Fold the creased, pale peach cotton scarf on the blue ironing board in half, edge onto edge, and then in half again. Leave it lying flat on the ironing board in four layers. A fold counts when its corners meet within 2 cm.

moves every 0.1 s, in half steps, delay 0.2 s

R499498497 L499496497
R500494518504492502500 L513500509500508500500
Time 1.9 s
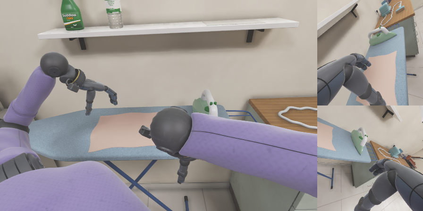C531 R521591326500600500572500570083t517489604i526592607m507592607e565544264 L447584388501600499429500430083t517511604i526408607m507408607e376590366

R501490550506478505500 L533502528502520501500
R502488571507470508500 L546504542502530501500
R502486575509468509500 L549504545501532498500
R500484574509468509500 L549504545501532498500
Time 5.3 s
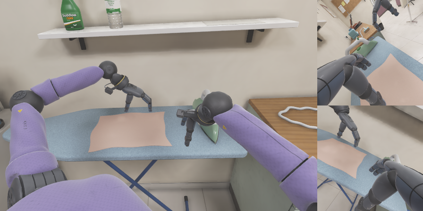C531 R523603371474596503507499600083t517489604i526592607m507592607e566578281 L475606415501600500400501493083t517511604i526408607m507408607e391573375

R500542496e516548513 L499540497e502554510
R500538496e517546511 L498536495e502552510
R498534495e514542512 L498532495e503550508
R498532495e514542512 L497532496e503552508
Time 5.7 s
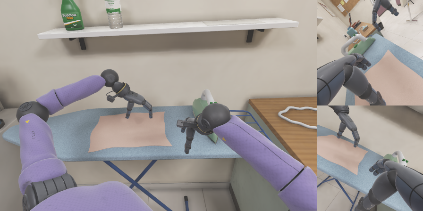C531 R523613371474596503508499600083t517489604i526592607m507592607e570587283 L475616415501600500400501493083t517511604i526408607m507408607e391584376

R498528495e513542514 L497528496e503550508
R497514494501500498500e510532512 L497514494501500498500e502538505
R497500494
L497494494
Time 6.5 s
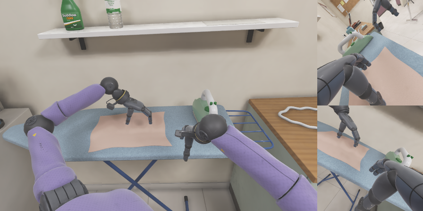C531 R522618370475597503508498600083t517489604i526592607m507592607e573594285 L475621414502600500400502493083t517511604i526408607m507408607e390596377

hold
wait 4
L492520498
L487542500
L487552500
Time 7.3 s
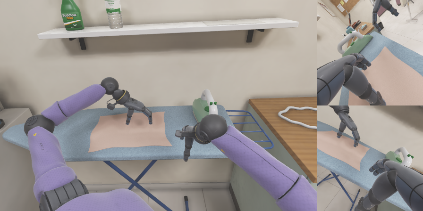C531 R522618370474597503507499600083t517489604i526592607m507592607e573594285 L474622414502600500400502493083t517511604i526408607m507408607e390598377

L489550499
L495538497
L497526496
L497514496501500503500
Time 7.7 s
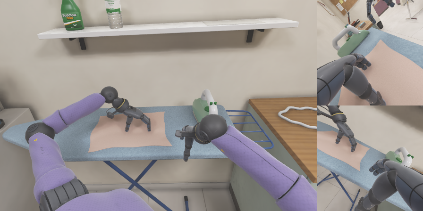C531 R522618370474597503507499600083t517489604i526592607m507592607e573594285 L472633415503600500400503493083t517511604i526408607m507408607e388606377

hold
hold
hold
L522510475497502501500
L545508451497506501500t501499500
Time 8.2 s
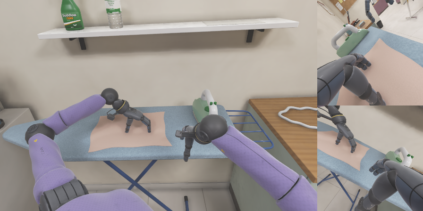C531 R522618370474597503507499600083t517489604i526592607m507592607e573594285 L472633415502600501400502493083t516511604i526408606m507408606e388606377

L557508437499510502500t502498501
L559508434499510502500t503497501
L558508435499510502500i500498500m500498500
L557508437499510502500t503496502
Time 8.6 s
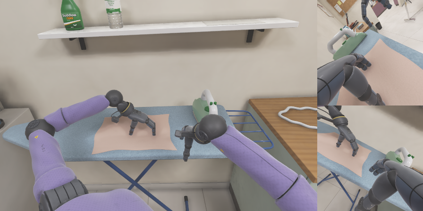C531 R522618370474597503507499600083t517489604i526592607m507592607e573594285 L481633406502600501400502497083t515513603i526409607m507409607e391597378

L553508442499508502500
L545508447499508502500t503495502i500498500m500498500
L535508458496510503500
L526508466496508503500t504495502
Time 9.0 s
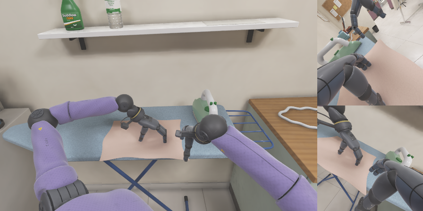C531 R522618370475597503507499600083t517489604i526592607m507592607e573594285 L492633395502600501400502503083t516513603i526409607m507409607e397588379

L515510479499506502500t504495502i500498500m500498500
hold
Lt504494502
hold
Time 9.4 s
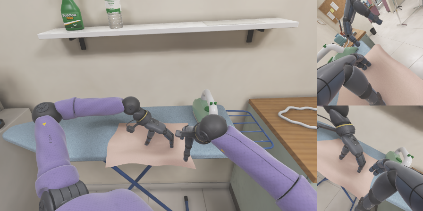C531 R522618370475597503507499600083t517489604i526592607m507592607e573594285 L497633391503600501400502508083t517513603i526408607m507408607e401585380

Lt504493502i500498499m500498499
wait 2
Lt503492503
hold
Lt503491503
L499508493
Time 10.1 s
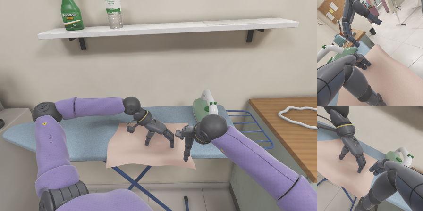C531 R522618370474597503507499600083t517489604i526592607m507592607e573594285 L497633390502600501400502508083t517513604i526408606m507408606e401584380

L500508491i500499500m500499500
L500506487t504491503
L500490487t504491503
L498470490
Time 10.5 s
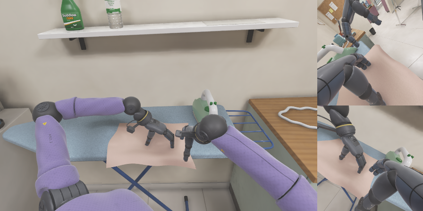C531 R522618370474597503507499600083t517489604i526592607m507592607e573594285 L497633390502600501400502508083t517510604i526407606m507407606e401584380

L498452495500512500500t502496501i500501500m500501500
L493446496499526502500t498504499
L482452500499534502500t497507498
L471462503501536503500
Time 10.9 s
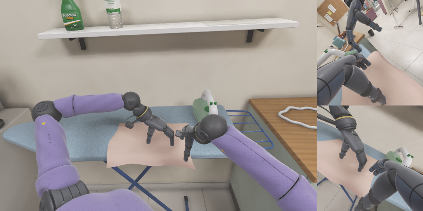C531 R522618370474597503508499600083t517489604i526592607m507592607e573594285 L496625389501600500401501517082t520505606i526407606m507407606e402583379

L461476505501538503500
L456488507501538503500
L452496507501538503500
L452500507501538503500
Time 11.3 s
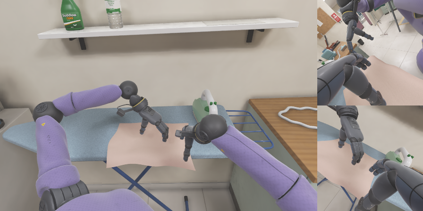C531 R522618370474597503507499600083t517489604i526592607m507592607e573594285 L487620391499600501411499546083t517510604i526407606m507407606e400586380

L453500507501538503500
L453500507501538503500
L452500507501538503500
R500498500 L452500507501538503500
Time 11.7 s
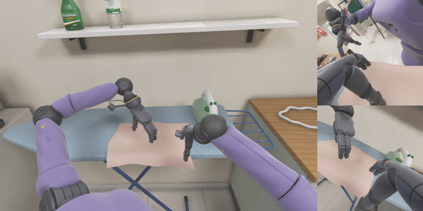C531 R522618370474597503507499600083t517489604i526592607m507592607e573594285 L477620393498600501428498569083t517511604i526407606m507407606e399589381

R498504517e486496511 L453500507504538502500
R497508537501498498500e470490518 L453500507504538502500
R496510547502498496500e460488525 L451500508501538503500
R495508549e455492526 L452500507501538503500
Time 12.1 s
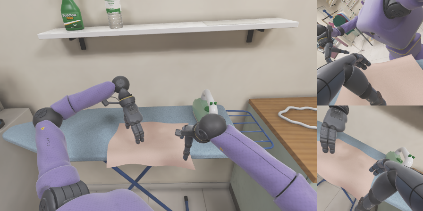C531 R522619374475597503507499600083t517489604i526592607m507592607e570593287 L468621395498600503448496585083t517511604i526407606m507407606e398591381

R497510550502500496500 L453500507504538502500
R498506548504498497500 L453498507504538502500
R496508543504498497500 L457500505502538501500
R497506537 L462500503502538501500
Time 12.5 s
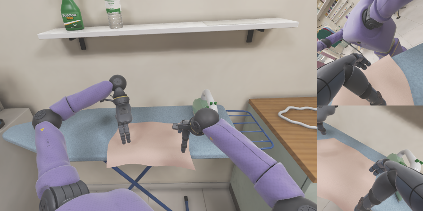C531 R521622387477597504505497600083t517489604i526592607m507592607e560593293 L456622398499600505477494597083t517511604i526407606m507407606e397593381

R497504528502500496500 L471498503504538502500
R499502520 L479498501504536502500e510476498
R501500507501498498500 L489496499502522501500e509472496
hold
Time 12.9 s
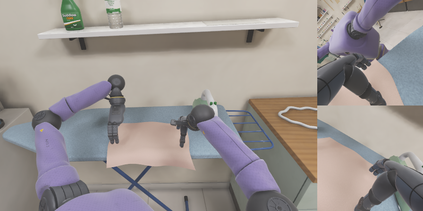C531 R521623393479598505505496600083t517489604i526592607m507592607e552595297 L451622399500600507502493600083t517511604i526407606m507407606e396592380

R500498496 L499498497
hold
hold
hold
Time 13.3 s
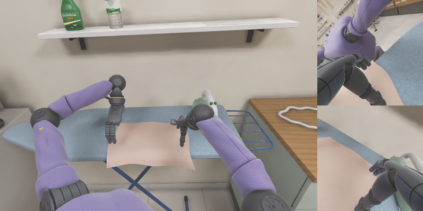C531 R521623393479598505504496600083t517489604i526592607m507592607e551595297 L451622399500600507505493600083t517511604i526407606m507407606e396591380

hold
R499496493
R500494491
hold
R500498496
hold
